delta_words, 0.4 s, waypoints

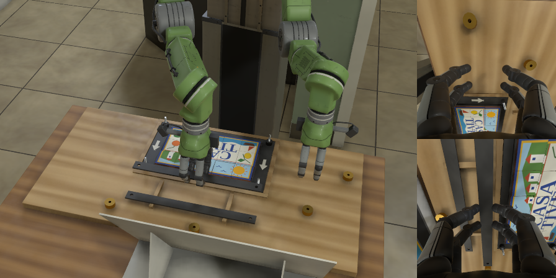R -23 927 914, 0 100 -1, 25 1 97, 19, tips 18 -18 146, 18 17 146, -18 17 146, -18 -18 146. L 258 925 951, 0 100 0, -25 0 -97, 55, tips 19 36 147, 18 -36 147, -18 -36 147, -18 36 147. Base. Camera 1004, 0 66 75, 100 -1 0

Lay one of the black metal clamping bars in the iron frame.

R right 30 up 19 away 127 tipaway 0 close 15t500513495i500481492m500481492r500520492 L right 0 tipaway 0 close 1i500500500m500500500r500500500 B500500500
